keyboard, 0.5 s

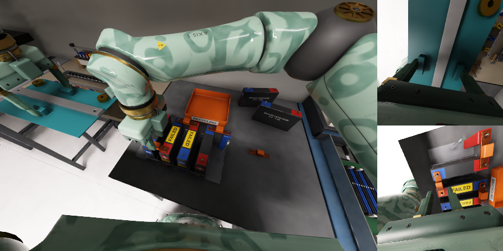R -92 306 181, 1 100 -1, 31 0 95, 35. L -396 246 283, 0 100 0, 31 0 95, 99. Base. Head 4 53. Camera 453, 0 80 60, 100 0 0

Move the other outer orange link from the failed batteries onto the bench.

R> a4 f2 L> x10
